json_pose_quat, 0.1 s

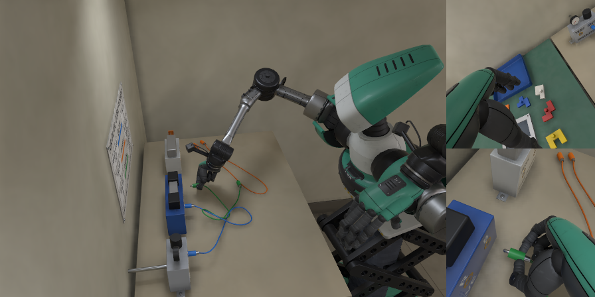R 606 -240 38, 40 19 -90, -10 -97 -24, 3, tips 18 34 106, 18 58 108, 7 45 63, -10 43 56, -22 42 51. L 357 402 377, 0 0 -100, -100 0 0, 96, tips 15 12 123, 21 -106 124, 4 -106 125, -13 -107 122, -28 -104 102. Base. Camera 752 881 939, -18 -82 -54, -97 23 -3
{"right": {"position": [0.606, -0.240, 0.038], "rotation": [0.111, -0.971, 0.072, -0.197], "gripper": 0.003, "thumb": [0.018, 0.034, 0.106], "index": [0.018, 0.058, 0.108], "middle": [0.007, 0.045, 0.063], "ring": [-0.010, 0.043, 0.056], "little": [-0.022, 0.042, 0.051]}, "left": {"position": [0.357, 0.402, 0.377], "rotation": [0.000, 0.707, -0.707, 0.000], "gripper": 0.096, "thumb": [0.015, 0.012, 0.123], "index": [0.021, -0.106, 0.124], "middle": [0.004, -0.106, 0.125], "ring": [-0.013, -0.107, 0.122], "little": [-0.028, -0.104, 0.102]}, "base": [0.000, 0.000, 0.000]}

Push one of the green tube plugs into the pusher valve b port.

{"right": {"position": [0.607, -0.240, 0.038], "rotation": [0.111, -0.971, 0.073, -0.199], "gripper": 0.000, "thumb": [0.019, 0.036, 0.105], "index": [0.019, 0.053, 0.106], "ring": [-0.010, 0.043, 0.057], "little": [-0.022, 0.042, 0.050]}}
